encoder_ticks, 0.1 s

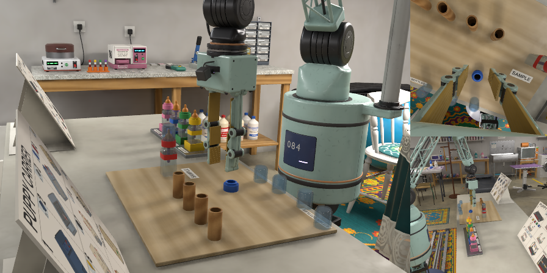R joints -12 33 126 0 21 17, 618 130 99, 0 0 -100, -8 -100 0, 54. Torso joints 154. Base. Camera 1316 834 418, -65 -71 -26, -75 67 3
1906,2427,3481,2049,2286,2239,54,154,0,0,2048

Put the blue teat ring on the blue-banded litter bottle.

1903,2434,3502,2052,2257,2239,54,154,0,0,2048
